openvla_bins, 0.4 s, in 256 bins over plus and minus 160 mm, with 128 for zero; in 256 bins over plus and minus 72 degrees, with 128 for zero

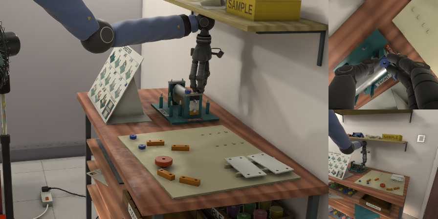R 146 -93 2171, -6 97 25, -42 21 -88, 14, tips 0 -19 176, 15 17 178, -15 18 178. Base. Camera 1464, 4 -95 -30

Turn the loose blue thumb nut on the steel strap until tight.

128 127 127 128 127 128 24 128 120 131 128 133 130 128 132 130 128 128 128
